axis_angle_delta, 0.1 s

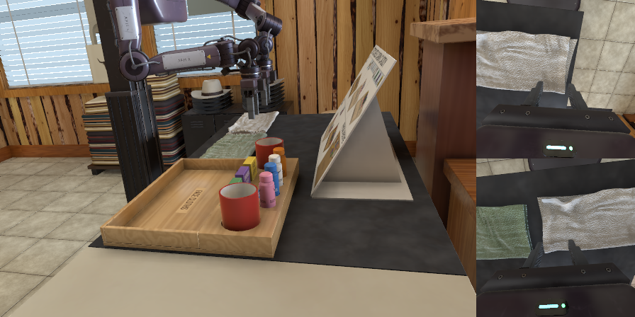R 401 -99 67, 0 0 -100, 1 100 0, 50. L 403 112 67, 0 0 -100, 1 100 0, 50. Base. Camera 691 -1311 341, -27 91 -33, 96 25 -9

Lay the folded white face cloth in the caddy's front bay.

right position: 1.9 -0.1 -1.5; rotation: 0.19 -0.98 0.10 0.2; gripper: 4.7
left position: 1.9 -0.1 -1.5; rotation: -0.77 -0.63 0.12 0.1; gripper: 4.7
